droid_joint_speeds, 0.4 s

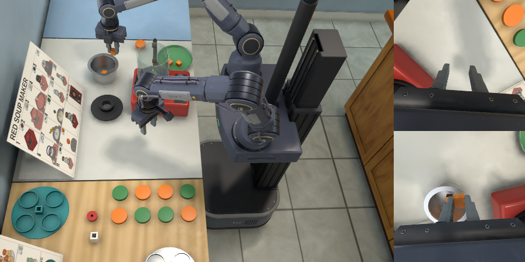R joints -1 47 4 61 -24 75 -65, 605 -219 984, -1 0 -100, -97 25 1, 20. L joints -4 24 9 97 -26 66 -21, 461 179 1013, 0 0 -100, 71 71 0, 38. Torso joints 520. Base. Camera 442 945 2168, -11 -54 -83, -99 6 9

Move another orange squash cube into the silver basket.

[-0.02, 0.31, -0.01, -0.44, 0.01, 0.12, -0.02, 1.00, 0.00, 0.00, 0.00, 0.00, 0.00, 0.00, 0.00, 0.65, 0.000, 0.000, 0.000, 0.000]
